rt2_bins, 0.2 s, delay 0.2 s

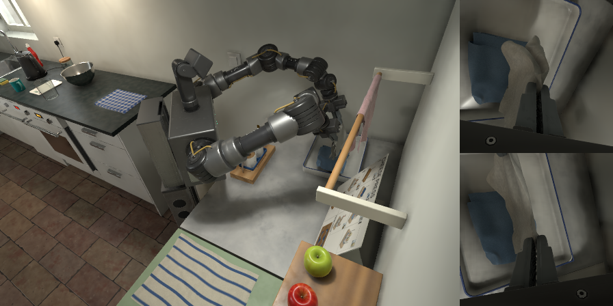R 639 -60 187, 53 9 -84, 73 -56 40, 4. L 706 46 187, 28 -30 -91, 78 -48 40, 3. Base. Camera 172 -985 1026, 0 75 -66, 98 -12 -14

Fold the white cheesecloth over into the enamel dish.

0 149 124 123 123 119 127 241 149 124 123 125 120 127 243 128 128 128
